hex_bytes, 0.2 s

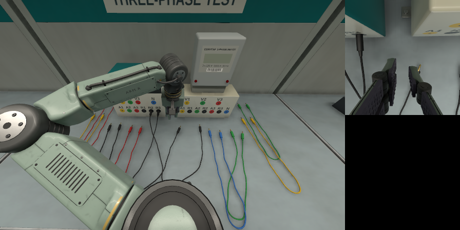R 1 391 387, 0 98 21, 100 1 -4, 19. Base. Head 0 46. Camera 487, 0 72 70, 100 0 0

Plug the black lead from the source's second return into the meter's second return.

78BA3F7DE7EF7EC816D6F800800800800800
